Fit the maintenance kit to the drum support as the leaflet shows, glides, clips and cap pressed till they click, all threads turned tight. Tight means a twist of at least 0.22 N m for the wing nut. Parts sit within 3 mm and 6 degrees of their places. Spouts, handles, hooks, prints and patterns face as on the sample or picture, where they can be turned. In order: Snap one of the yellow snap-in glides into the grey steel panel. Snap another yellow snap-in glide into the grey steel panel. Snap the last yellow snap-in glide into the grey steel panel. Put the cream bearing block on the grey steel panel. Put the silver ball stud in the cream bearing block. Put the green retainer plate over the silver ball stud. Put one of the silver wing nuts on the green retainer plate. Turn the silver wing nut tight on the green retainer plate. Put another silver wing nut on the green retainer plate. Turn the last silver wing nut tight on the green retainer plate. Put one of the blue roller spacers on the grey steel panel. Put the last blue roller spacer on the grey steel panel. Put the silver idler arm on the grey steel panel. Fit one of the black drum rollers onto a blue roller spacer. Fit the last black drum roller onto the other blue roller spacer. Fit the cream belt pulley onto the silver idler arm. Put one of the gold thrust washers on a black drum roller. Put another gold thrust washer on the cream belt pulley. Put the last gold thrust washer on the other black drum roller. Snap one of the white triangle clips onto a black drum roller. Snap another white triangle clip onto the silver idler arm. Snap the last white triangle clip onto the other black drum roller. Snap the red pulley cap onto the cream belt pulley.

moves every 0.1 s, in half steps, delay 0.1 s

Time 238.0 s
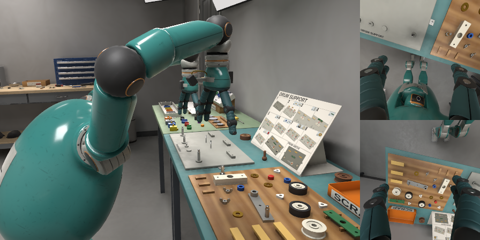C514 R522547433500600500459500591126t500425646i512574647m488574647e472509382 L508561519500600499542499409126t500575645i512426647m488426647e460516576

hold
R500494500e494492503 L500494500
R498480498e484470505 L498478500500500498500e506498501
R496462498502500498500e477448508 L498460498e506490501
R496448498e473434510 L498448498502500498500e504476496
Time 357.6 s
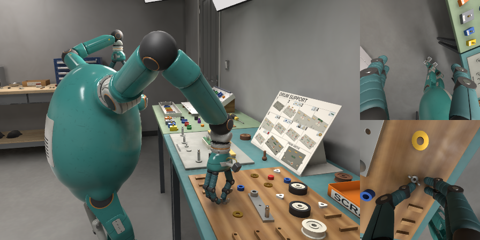C514 R528612450498600491419493442016t500483645i512516646m488516646e486501425 L406536689500600501594500466126t500575645i512426647m488426647e345507654

Rt500505500i500496500m500496500
Rt500505500i500496500m500496500
Rt500505500i500496500m500496500
Rt500505500i500496500m500495500
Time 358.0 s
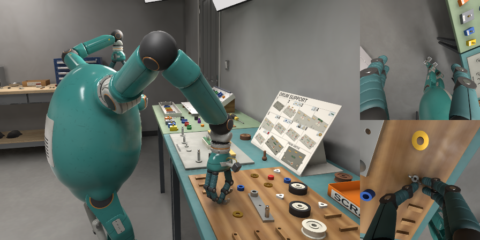C514 R528612450498600491419493442005t500489645i512511646m488511646e486501425 L406536689500600501594500466126t500575645i512426647m488426647e345507654

Rt500504500i500496500m500495500
Ri500496500m500495500
Ri500499500m500499500
Rt500505497i500497498m500498498
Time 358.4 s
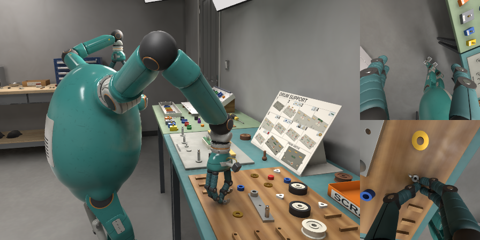C514 R528612450498600491419493442000t500493646i512508647m488506647e486501425 L406536689500600501594500466126t500575645i512426647m488426647e345507654

Rt500508495i500495497m500496497
Rt500509495i500493496m500495497
Ri500493497
Rt500506497
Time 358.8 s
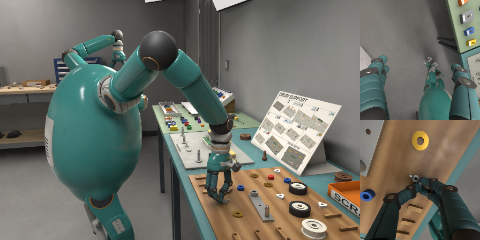C514 R528612450498600491419493442000t500496644i512507646m488504645e486501425 L406536689500600501594500466126t500575645i512426647m488426647e345507654

hold
hold
R500486500
R500470500
R500446500500498500500
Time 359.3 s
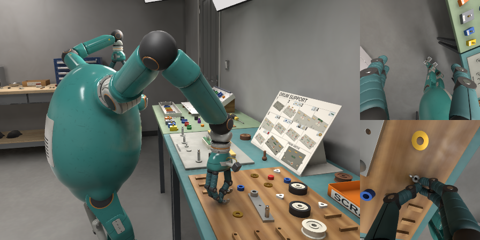C514 R528611450498600491419493442000t500496644i512507646m488504645e486500425 L406536689500600501594500466126t500575645i512426647m488426647e345507654

R501428506500496500500e464466503
R505420536498490500500
R512426571500484502500
R519454601500482502500
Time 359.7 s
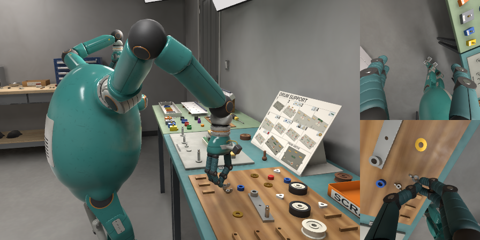C514 R528597454499600491421493438000t500496644i512507646m488504645e480494426 L405536689500600501594500466126t500575645i512426647m488426647e345507654

R520482621500480500500
R521500629500480500500
R521500629500480500500
R513500629500480500500
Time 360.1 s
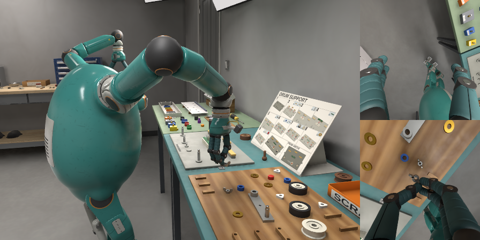C514 R532591478500600490431493428000t500496644i512507646m488504645e492507426 L406536689500600501594500466126t500575645i512426647m488426647e345507654

R503500628502480500500e596606564
R495500631502480500500e590588587
R489500629500480500500
R485500628500480500500
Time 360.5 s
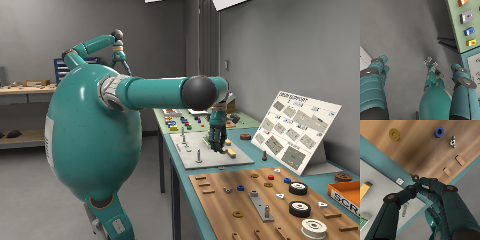C514 R534591505501600491442493419000t500496644i512507646m488504645e514531439 L406536689500600501594500466126t500575645i512426647m488426647e345507654

R487502628500482500500
R487500630502482500500e551520624
R485500630502480500500t500506498i500492497e539504625
R487500628502480500500e529488624
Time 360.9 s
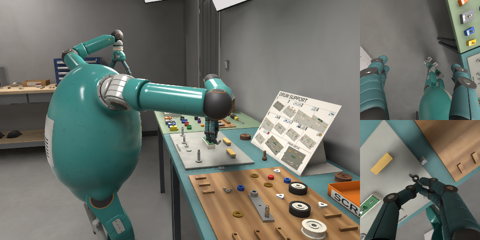C514 R532591533502600491455493411000t500496644i512507646m488504645e528541465 L406536689500600501594501466126t500575645i512426647m488426647e345507654

R487500630502480500500e517486627
R487500628500480500500e507494626
R487498628502480500500
R487500628502480500500
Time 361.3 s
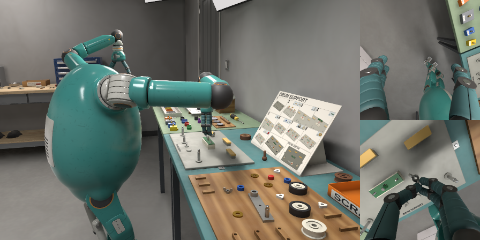C514 R529591561503600491468493405000t500496645i512507646m488504645e532539492 L406536689500600501594500466126t500575645i512426647m488426647e345507654

R489502625502480498500
R489516609502482498500
R491530587502486500500
R496538549502492500500
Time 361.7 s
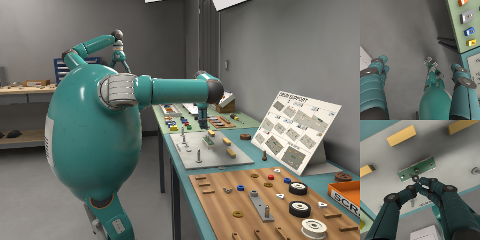C514 R527592588505600492482493402000t500496645i512507646m488504645e527539518 L406536689500600501594500466126t500575645i512426647m488426647e345507654

R500536518
R500522500
R500508498
hold
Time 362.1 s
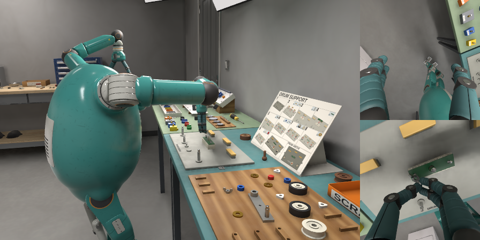C514 R526599594505600492486493401000t500496645i512507646m488504645e524542524 L406536689500600501594500466126t500575645i512426647m488426647e345507654

hold
hold
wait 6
R500504500
hold
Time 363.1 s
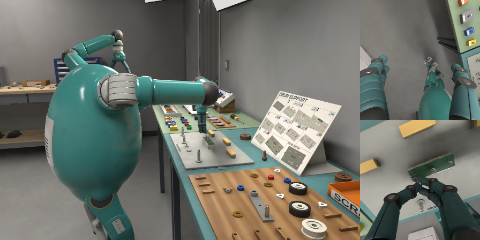C514 R526599594505600493486494401000t500496645i512507646m488504645e524542523 L406536689500600501594500466126t500575645i512426647m488426647e345507654

R500504500
hold
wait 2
R500500502
R498502504500502498500
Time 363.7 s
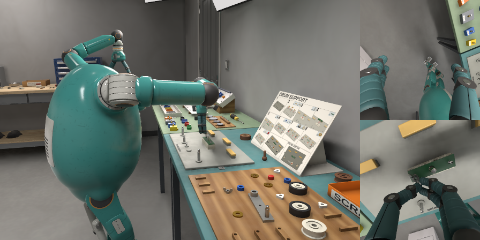C514 R526600594505600493486494401000t500496645i512507646m488504645e524543523 L406536689500600501594500466126t500575645i512426647m488426647e345507654

R498504504500504496500i500491496
R498506504500504496500
R498506504500504498500
R500508502
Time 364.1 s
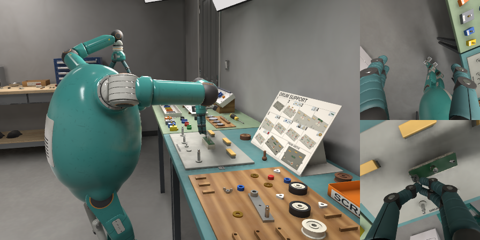C514 R526601595507599492483494402000t500496645i512507646m488504645e524543524 L406536689500600501594500466126t500575645i512426647m488426647e345507654

R500510500
R500510500
R500510500
R500510500
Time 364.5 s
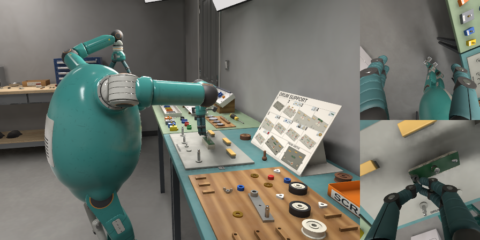C514 R526602595507599492482494402000t500496645i512507646m488504645e524544525 L406536689500600501594500466126t500575645i512426647m488426647e345507654

R500510500
R500508500t500504498i500492496
R500510500t500504498m500496499
R500496500t500505498i500491496
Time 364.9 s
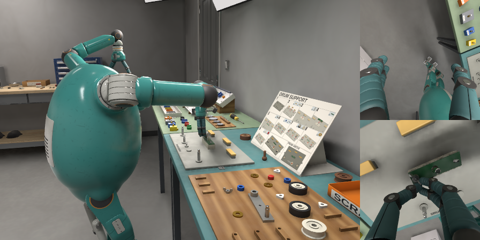C514 R526604595507599492482494402000t500496645i512506646m488504645e523544525 L405536689500600501594500466126t500575645i512426647m488426647e345507654

R500490500
Rt500506497m500496498
R500494502t500507497m500496498
hold
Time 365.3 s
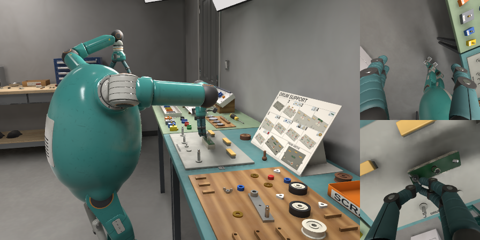C514 R526603595507599492482493402000t500495645i512506646m488503645e524544525 L406536689500600501594500466126t500575645i512426647m488426647e345507654

hold
R500496500
hold
hold
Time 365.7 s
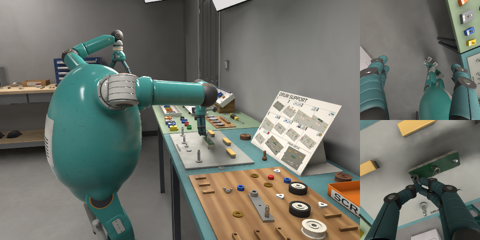C514 R526602595507599492482494402000t500495645i512506646m488503645e524544525 L406536689500600501594500466126t500575645i512426647m488426647e345507654

hold
hold
R500500498504498502500
R500500496510498503500
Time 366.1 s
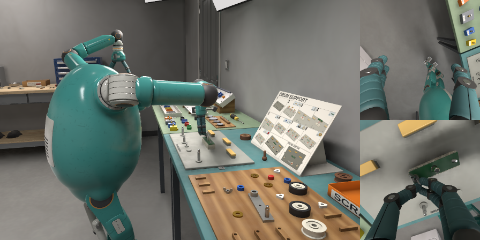C514 R526602595507599493482494402000t500495645i512506646m488503645e524544525 L406536689500600501594500466126t500575645i512426647m488426647e345507654

R500504496
R500508498
R500510500
R500510500
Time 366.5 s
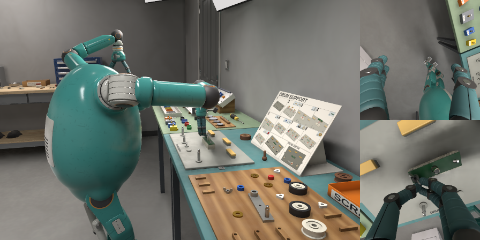C514 R526603595506600497483498401000t500495645i512506646m488503645e525545522 L406536689500600501594500466126t500575645i512426647m488426647e345507654

R500510500
R500510500
R500496500
R500492500
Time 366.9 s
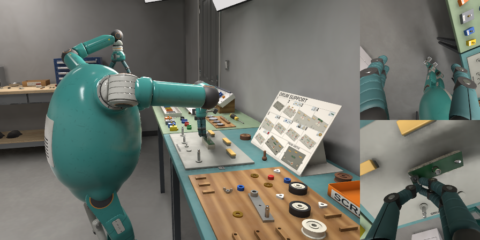C514 R526604595506600497483498401000t500495645i512506645m488503645e525545522 L405536688500600501594500466126t500575645i512426647m488426647e345507654

R500494500
hold
hold
hold
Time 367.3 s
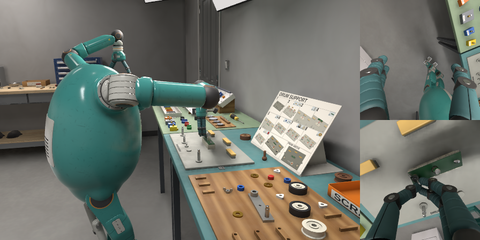C514 R526603595506600497483498401000t500495645i512506646m488503645e525545522 L406536689500600501594500466126t500575645i512426647m488426647e345507654

R500500500 L496494498502500498500
L498494498
hold
hold
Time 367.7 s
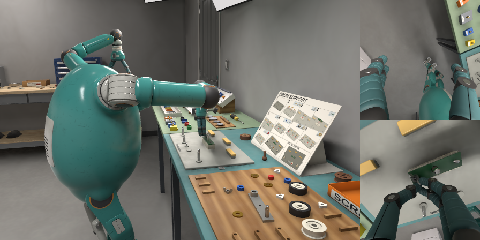C514 R526603595506600497483498401000t500495645i512506646m488503645e525545522 L405535688501600502594500466126t500575645i512426647m488426647e344507654

Rt500506497i500494497
Rt500502499i500498499m500499499
Rt500499500i500501500m500501500
Rt500498500i500502500m500502500
Rt500497500i500503500m500503500
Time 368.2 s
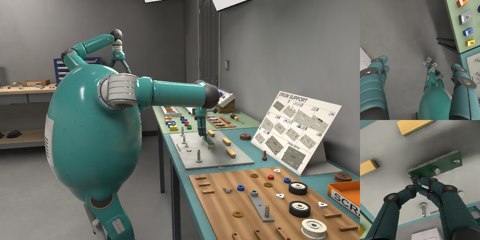C514 R526603595506600497483498401000t500494645i512507646m488504645e525545522 L405535688501600502594500466126t500575645i512426647m488426647e344507654

Rt500496500i500504500m500505500
Rt500486500i500513500m500512501
Rt500485500i500513500m500514501
Rt500489500i500509501
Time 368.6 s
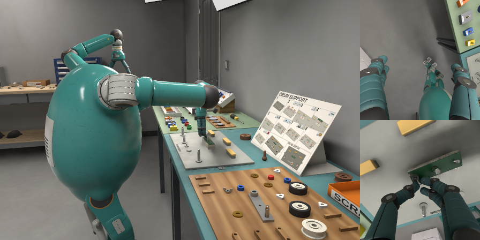C514 R526603595506600497483498401004t500489646i512511646m488509645e525545522 L405535688501600502594500466126t500575645i512426647m488426647e345507654

hold
hold
R498498500m500502500
R496494502500502500500
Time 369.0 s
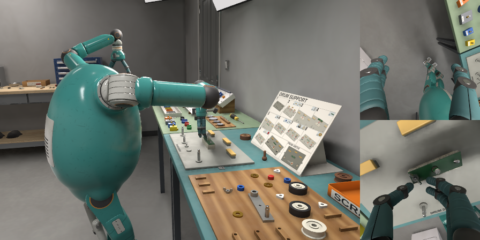C514 R526603595506600497483498401025t500478646i512521647m488520646e525545522 L405535688501600502594500466126t500575645i512426647m488426647e345507654

R496494504500524500500
R498498504500548502500
R498500504500566502500
R498500504502574500500
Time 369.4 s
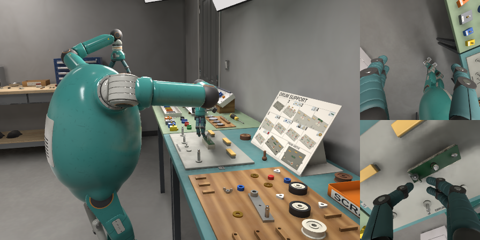C514 R525603595505600496466498406026t500478646i512521647m488521646e524545523 L405535688501600502594500466126t500575645i512426647m488426647e345507654

R507502507502574500500
R519502510500570500500
R526502500500558500500
R523500486500542500500
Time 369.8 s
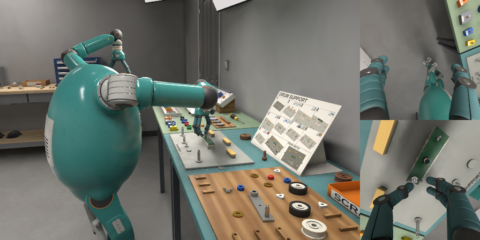C514 R527603597502600495423498436026t500478646i512521647m488521646e523546525 L405535688501600502594500466126t500575645i512426647m488426647e345507654

R515500485500524500500
hold
hold
hold
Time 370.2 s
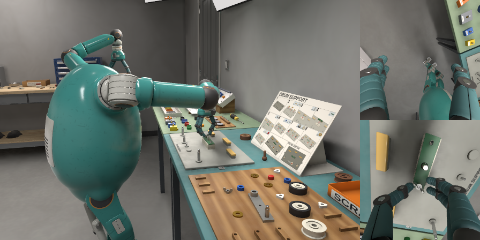C514 R530603595501600495411499454026t500478646i512521647m488521646e524546523 L405535688501600502594500466126t500575645i512426647m488426647e345507654

hold
R496500482
R489500469
R479500468
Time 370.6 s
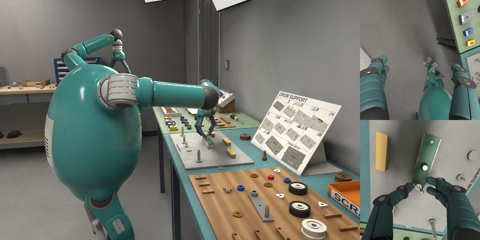C514 R530603594501600495412499453027t500477646i512521647m488521646e525546522 L405535689501600502594500466126t500575645i512426647m488426647e344507654

R470500478
R463500495t500503499
R463500511
R472500528t500504499
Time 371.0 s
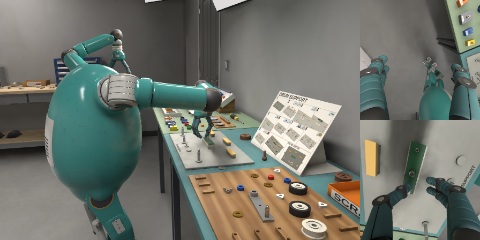C514 R524603589502600495412499453029t500475646i512521647m488521646e526547517 L405535688501600502594500466126t500575645i512426647m488426647e345507654

R487500537502500500500t500504499
R503500540
R521500534
R532500519t500498501
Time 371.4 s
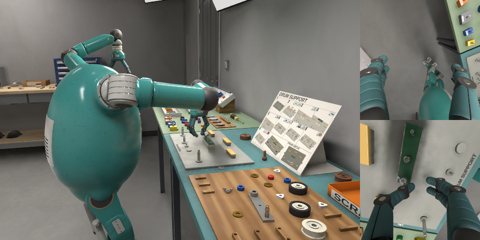C514 R521603595502600495411499454022t500482644i512521647m488521646e524547523 L405535688501600502594500466126t500575645i512426647m488426647e345507654

R539500505t500496501
R537500487t500494502
R530500473t500493502
R515502463500500500500t500493502
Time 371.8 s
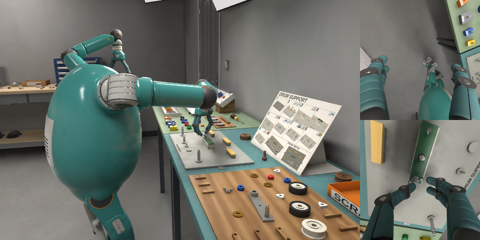C514 R528603597501600496412499453022t500482644i512521647m488521646e523546525 L405535688501600502594500466126t500575645i512426647m488426647e344507654

R499502460
R479500466
R466500479
R462500497t500503499
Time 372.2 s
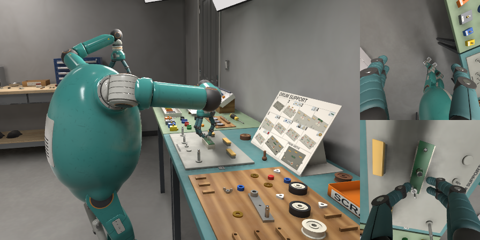C514 R528603590502600496412500453031t500473647i512521647m488521646e526547518 L405535688501600502594500466126t500575645i512426647m488426647e345507654

R465500513t500505499
R474500528t500506499
R483500540502498502500t500507499
R501500540t500505499
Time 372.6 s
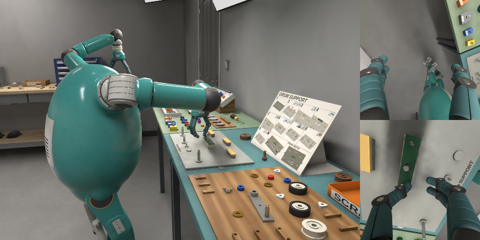C514 R522603591502600495411499454029t500475646i512521647m488521646e525547520 L405535688501600502594500466126t500575645i512426647m488426647e345507654

R519500536
R534500521t500499500
R538500503t500497501
R535500485t500495501
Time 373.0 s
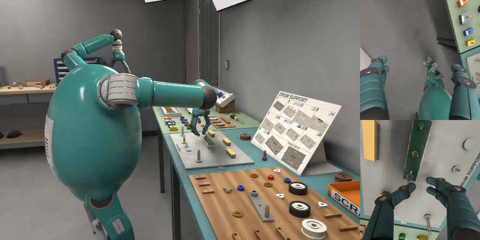C514 R524603598501600496412499453021t500483644i512521647m488521646e523546525 L405535688501600502594500466126t500575645i512426647m488426647e344507654

R530498473t500494502
R515500463t500493502
R497502460t500494501
R479504466e511516467
